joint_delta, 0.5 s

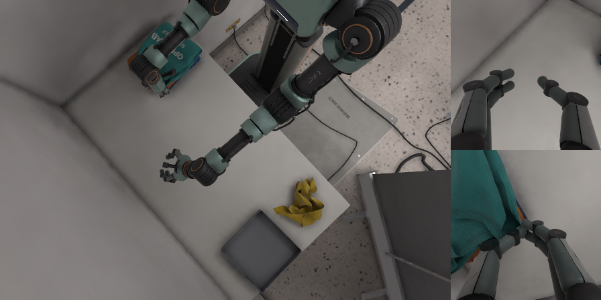R joints 7 -8 78 -6 -89 -70, 438 -169 89, -7 3 -100, 31 95 1, 0, tips 0 -7 146, 12 1 147, -12 4 147. L joints 23 -4 58 32 -60 26, 622 81 154, 37 -52 -77, -81 -58 0, 38, tips 0 28 146, 12 -27 146, -12 -27 147. Torso joints 942. Base. Camera 512 272 1322, -7 -7 -99, -74 67 0

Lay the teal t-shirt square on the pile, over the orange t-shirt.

R478521522578537461500t500530481i500476486m500475486 L501500498501501500501t500500500i500500500m500500500 B500500500
